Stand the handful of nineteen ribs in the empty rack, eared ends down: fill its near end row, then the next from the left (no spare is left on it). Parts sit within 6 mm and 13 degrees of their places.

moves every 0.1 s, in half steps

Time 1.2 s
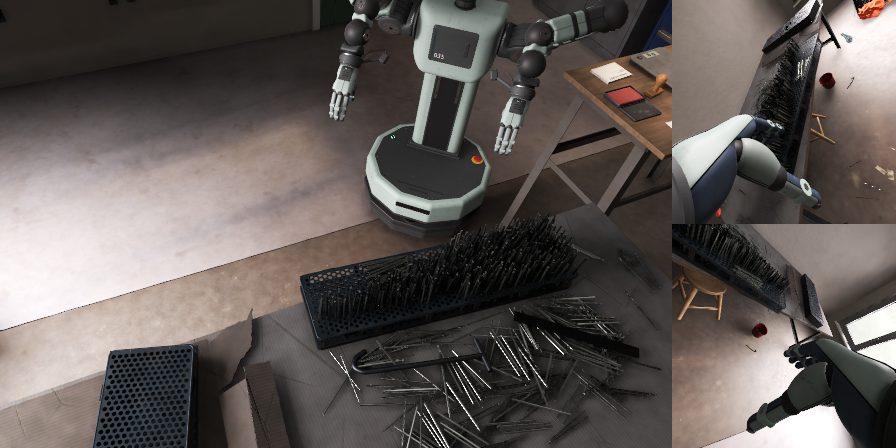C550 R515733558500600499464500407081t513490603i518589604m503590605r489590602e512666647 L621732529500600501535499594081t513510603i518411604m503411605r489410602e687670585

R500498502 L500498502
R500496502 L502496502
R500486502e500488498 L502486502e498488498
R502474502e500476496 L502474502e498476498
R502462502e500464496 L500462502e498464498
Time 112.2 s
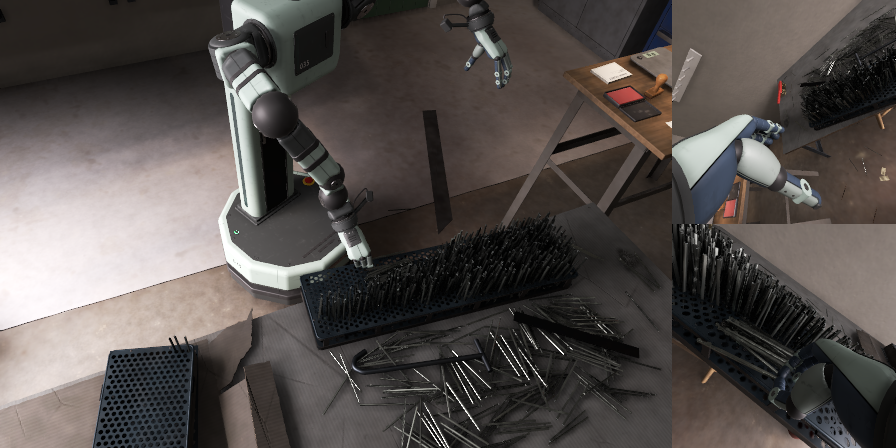C550 R530771452527596506532497405000t514531591i516544592m506537556r492535549e475666464 L599689537499600500426499568081t513510603i518411604m503411605r489410602e571627619

R513464493477486526500
R515466491477484526500
R517468494477482528500
R519466494477482528500e541480532
R520468496477482526500e539486532
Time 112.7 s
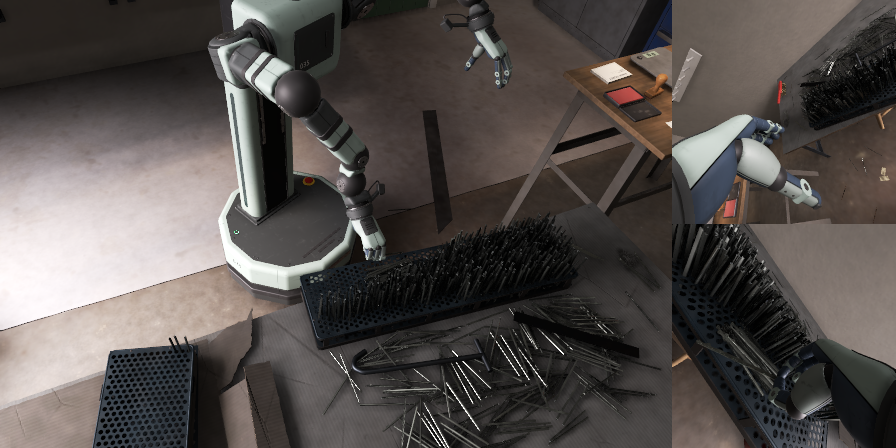C550 R534763449503599488548488413000t514531591i516544592m506537556r492535549e486659471 L599689537499600500426499568081t513510603i518411604m503411605r489410602e571627619

R522470500477482526500
R522472502477482526500
R524472504477482526500
R524472504477482526500
R525474507477482526500
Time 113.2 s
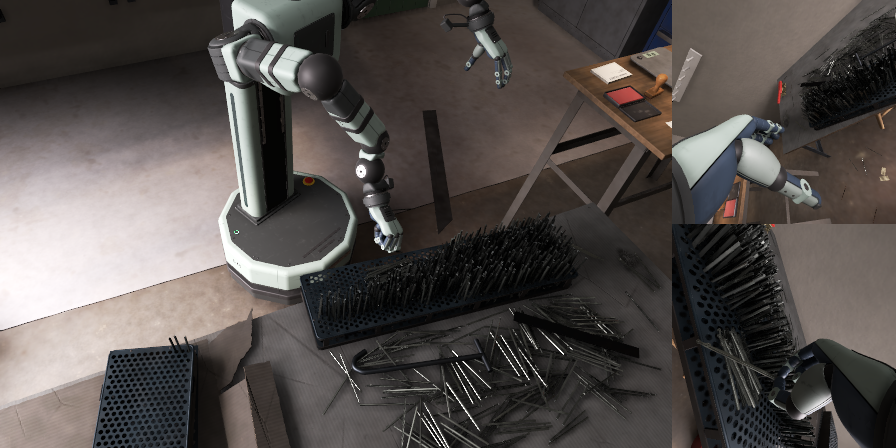C550 R540755450484593468564485425000t514531591i516544592m506537556r492535549e496655482 L599689537499600500426499568081t513510603i518411604m503411605r489410602e571627619

R527476509475482526500
R527478511475482526500
R525478512477482526500
R507460507479482526500
R484434498480484522500
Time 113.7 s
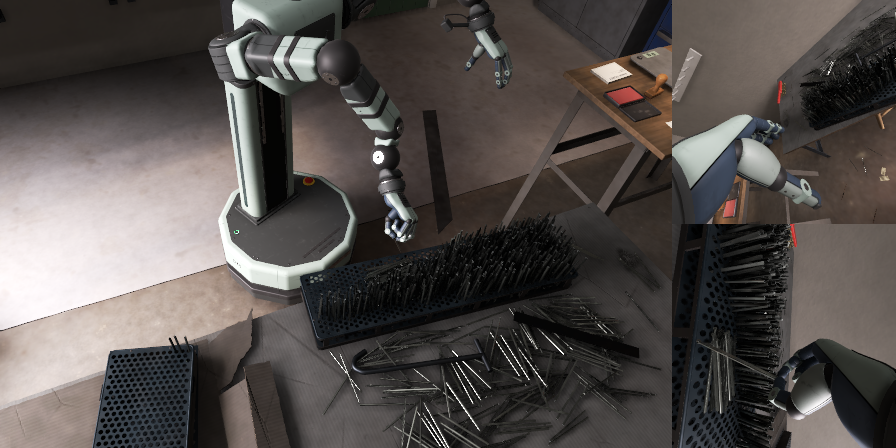C550 R545747451470579446579489440000t514531591i516544592m506537556r492535549e505655494 L599689537499600500426499568081t513510603i518411604m503411605r489410602e571627619

R461414488482486518500
R447408483484488517500
R432420475488490515500e451430489
R419436464491492513500
R408460455493496509500
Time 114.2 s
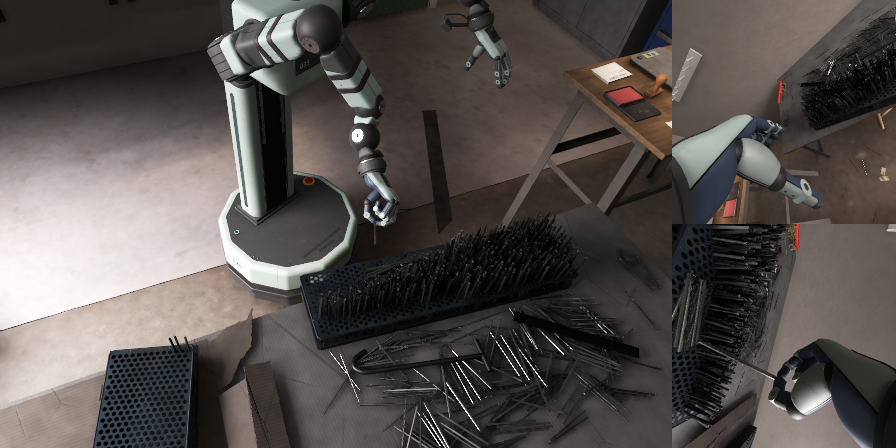C550 R529727444466568434586493449000t514531591i516544592m506537556r492535549e495637494 L599689537499600500426499568081t513510603i518411604m503411605r489410602e571627619

R403480448495498506500
R401494446
R401496444500498502500
R401498444
R401498446498498502500
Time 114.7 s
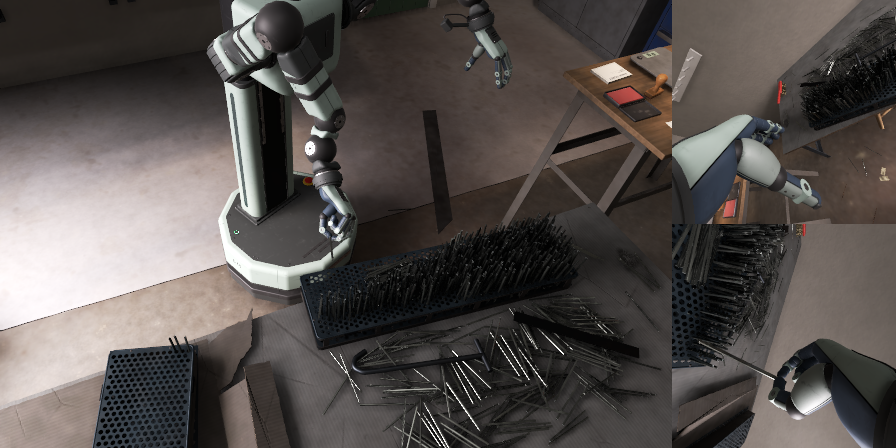C550 R503725430465565433586495450000t515531591i516544592m506537556r492535549e477630483 L599689537499600500426499568081t513510603i518411604m503411605r489410602e571627619

R401498446
R401496446
R403496444500498502500
R403498446
R403498444498498502500
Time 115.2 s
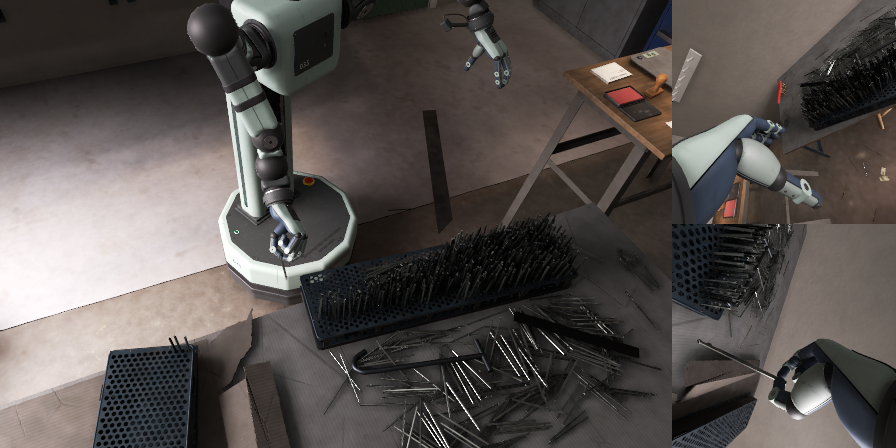C550 R477725415465564432587496451000t515531591i516544592m506537556r492535549e448628475 L598689537499600500426499568081t513510603i518411604m503411605r489410602e571627619

R405496444498498502500
R405494444498496502500
R405496444498496502500
R403498444496498502500e468512495
R401498444e501512488
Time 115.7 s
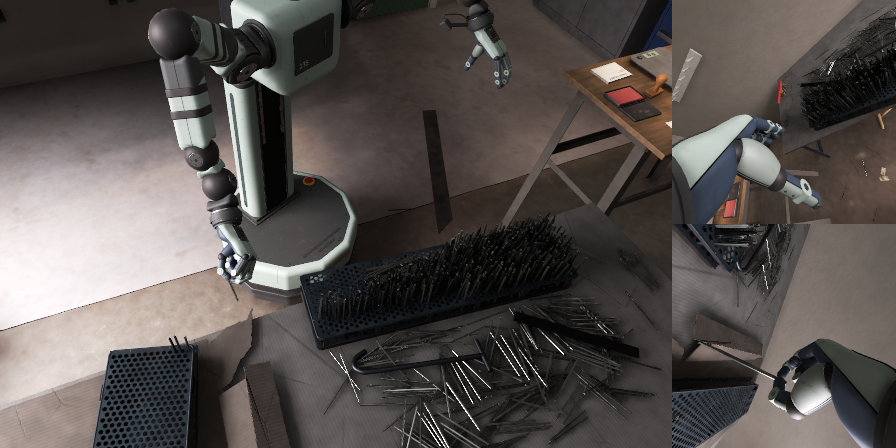C550 R451724400465562430588496452000t515531591i516544592m506537556r492535549e431631474 L598688537499600500426499568081t513510603i518411604m503411605r489410602e571627619

R403496446498498502500e501518486
R405494444498498502500
R403494446496498502500
R401496446
R408498451498498502500
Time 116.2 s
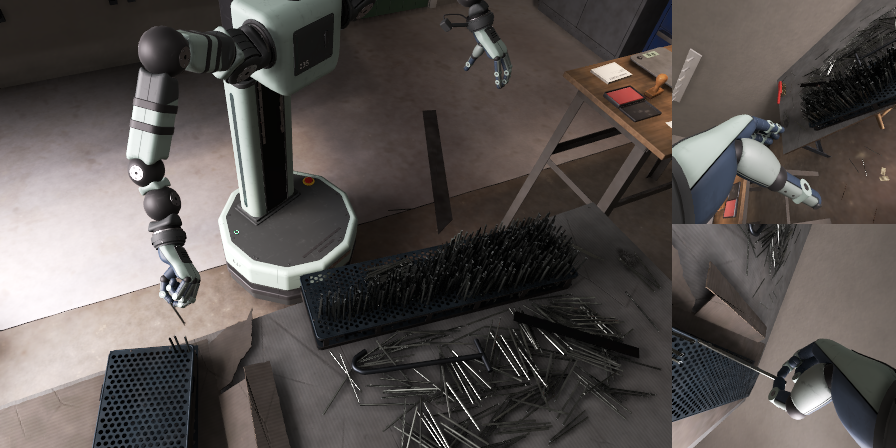C550 R426723385465560428589497454000t515531591i516544592m506537556r492535549e425638471 L598689537499600500426499568081t513510603i518411604m503411605r489410602e571627619

R422496456
R445496468498500502500
R466496483
R483496492
R490496497
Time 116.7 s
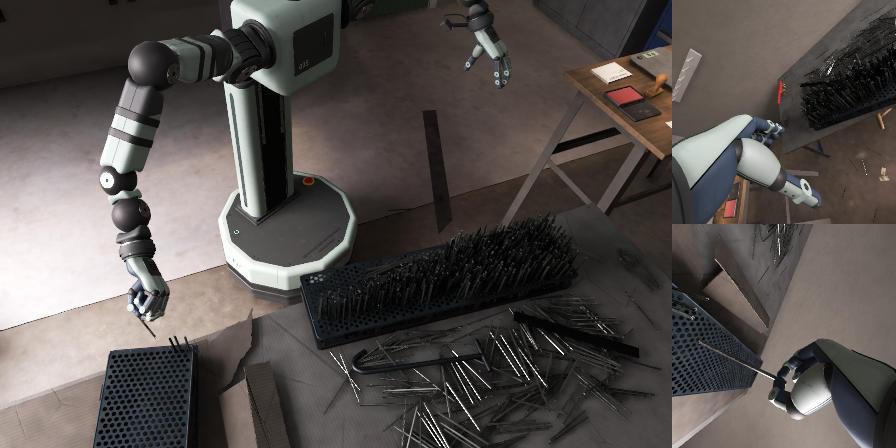C550 R415723379465559427589498455000t515531591i516544592m506537556r492535549e420644469 L598689537499600500426499568081t513510603i518411604m503411605r489410602e571627619

R494498499
hold
hold
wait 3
R502496504
hold
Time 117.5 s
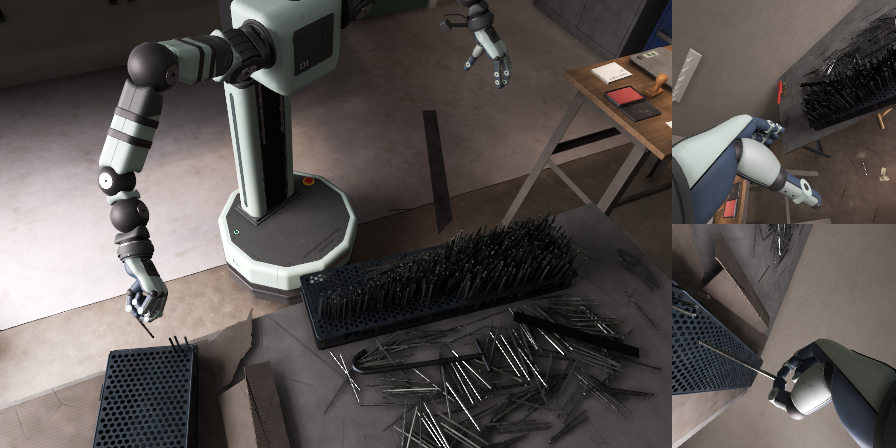C550 R414723379465559427589498455000t515531591i516544592m506537556r492535549e419645469 L598689537499600500426499568081t513510603i518411604m503411605r489410602e571627619

hold
hold
R502516502500500498500e486516497
R502538502500498496500
R502554504
